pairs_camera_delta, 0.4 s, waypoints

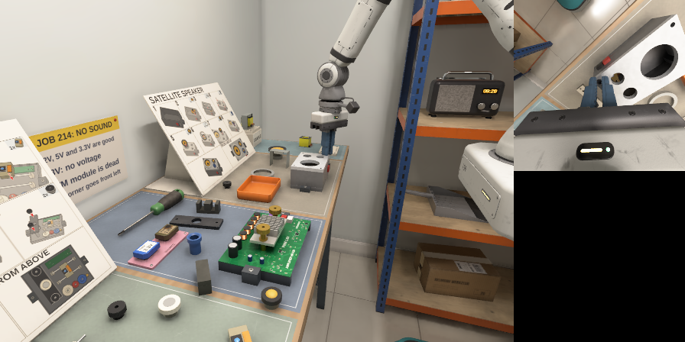R 216 -62 936, 1 94 35, -82 20 -53, 8. Base. Camera 357, -1 -93 -35

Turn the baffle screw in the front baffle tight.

position x=+0 y=+0 z=+1 rotation rx=+0.1 ry=+9.4 rz=+3.6 grip=-3 | base forward=+0 left=+0 turn_left=+0.0
